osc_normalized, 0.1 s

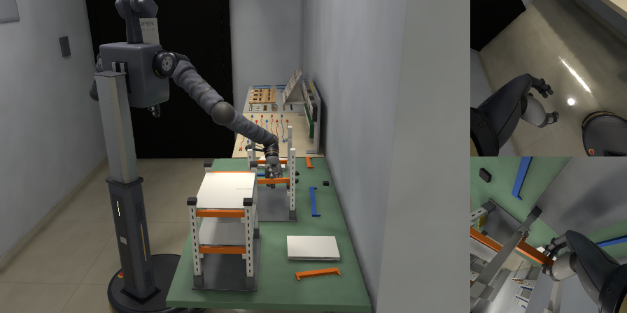R 113 -685 166, -79 -62 0, 0 0 -100, 15, tips 14 31 124, 23 61 125, 6 60 125, -10 43 56, -22 42 51. L 479 408 216, -30 -33 -89, -80 -41 43, 40, tips 15 -19 125, 24 -74 126, 6 -75 125, -10 -40 66, -22 -39 60. Base. Camera -1249 -1569 903, 73 58 -36, 61 -79 -4

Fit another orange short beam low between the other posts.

[0.001, -0.003, 0.002, 0.000, 0.001, -0.007, 1.00, 0.000, 0.000, 0.000, 0.000, 0.000, 0.000, 0.000, 0.000, 0.000, 0.000, 0.000, 0.000, 0.000, 0.000, 0.000, 0.000, 0.000, 0.000, 0.000, 0.000, 0.000, 0.16, 0.000, 0.000, 0.000, 0.000, 0.000, 0.000, 0.000, 0.000, 0.000, 0.000, 0.000, 0.000, 0.000, 0.000, 0.000, 0.000, 0.000, 0.000]
